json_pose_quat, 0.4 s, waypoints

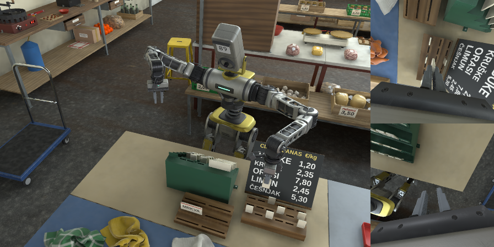R 371 -269 374, 1 0 -100, 69 -73 1, 24. L 483 432 262, 1 0 -100, -97 -25 -1, 5. Base. Camera 1429 650 1235, -66 -46 -59, -57 82 0
{"right": {"position": [0.371, -0.269, 0.374], "rotation": [0.003, 0.929, 0.370, 0.002], "gripper": 0.024}, "left": {"position": [0.483, 0.432, 0.262], "rotation": [0.003, -0.790, 0.614, -0.002], "gripper": 0.005}, "base": [0.000, 0.000, 0.000]}

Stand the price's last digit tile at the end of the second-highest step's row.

{"left": {"position": [0.483, 0.316, 0.306], "rotation": [-0.001, -0.786, 0.618, -0.001], "gripper": 0.000}}
